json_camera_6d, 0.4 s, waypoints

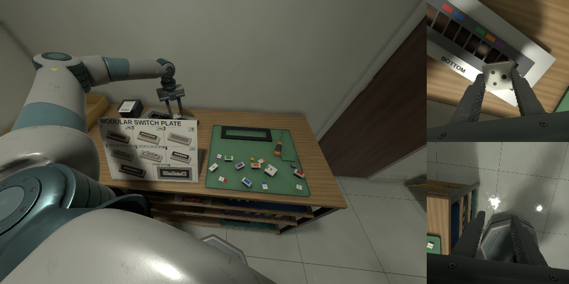R 602 265 332, 0 64 77, -12 76 -63, 44. L -213 -157 845, 1 65 76, 92 -30 24, 45. Base. Head 27 50. Camera 667, 0 -64 -77
{"right": {"position": [0.602, 0.265, 0.332], "rotation": [0.993, 0.090, -0.072, -0.115, 0.765, -0.634], "gripper": 0.044}, "left": {"position": [-0.213, -0.157, 0.845], "rotation": [-0.384, -0.702, 0.600, 0.923, -0.297, 0.243], "gripper": 0.045}, "base": [0.000, 0.000, 0.000], "head": [0.471, 0.871]}

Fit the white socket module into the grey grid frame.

{"right": {"position": [0.602, 0.265, 0.332], "rotation": [0.993, 0.090, -0.072, -0.115, 0.765, -0.633], "gripper": 0.044}, "left": {"position": [-0.340, -0.200, 0.884], "rotation": [-0.868, -0.381, 0.320, 0.497, -0.661, 0.561], "gripper": 0.035}, "base": [0.000, 0.000, 0.000], "head": [0.471, 0.871]}
